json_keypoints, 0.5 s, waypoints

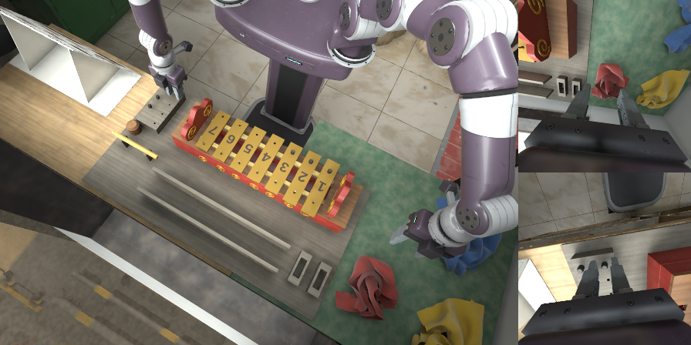R 322 -244 839, -1 0 -100, -2 100 0, 24. L 458 519 1007, 10 -1 -99, -1 100 -1, 50. Base. Camera 716 249 1675, -33 -14 -93, -50 87 5
{"right": {"points": [322.3, -243.8, 959.2, 322.1, -266.0, 839.2, 321.2, -221.6, 839.2]}, "left": {"points": [446.4, 519.6, 1126.1, 458.1, 553.6, 1006.4, 458.7, 484.1, 1006.9]}, "base": [0.0, 0.0, 0.000]}

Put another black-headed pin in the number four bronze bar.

{"right": {"points": [321.8, -243.4, 959.0, 321.6, -253.9, 839.1, 321.1, -233.5, 839.0]}, "left": {"points": [445.9, 520.2, 1125.3, 457.6, 554.3, 1005.7, 458.2, 484.7, 1006.1]}, "base": [-0.5, 0.3, 0.000]}
